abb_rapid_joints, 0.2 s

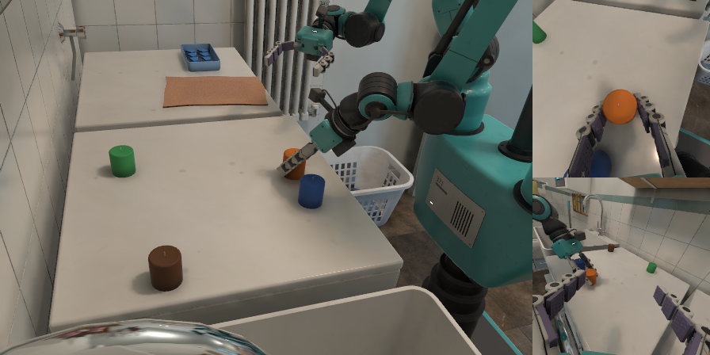R joints 58 28 162 76 102 88, 404 -318 175, 69 68 -24, 70 -72 -1, 116. L joints -28 29 163 19 56 149, 452 -122 32, 37 -50 -78, -80 -60 0, 48. Torso joints 140. Camera 769 659 534, -26 -80 -54, -96 28 5
T_ROB_R: MoveAbsJ [58.0,28.3,162.3,75.9,102.0,87.6], vmax, fine, tool0;
T_ROB_R: g_MoveTo 116.0;
T_ROB_L: MoveAbsJ [-27.9,29.2,163.1,18.8,55.8,148.7], vmax, fine, tool0;
T_ROB_L: g_MoveTo 47.9;
Set_torso [140.5];

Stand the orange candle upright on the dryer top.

T_ROB_L: MoveAbsJ [-27.9,29.9,163.7,18.7,55.9,148.8], vmax, fine, tool0;
T_ROB_L: g_MoveTo 38.6;
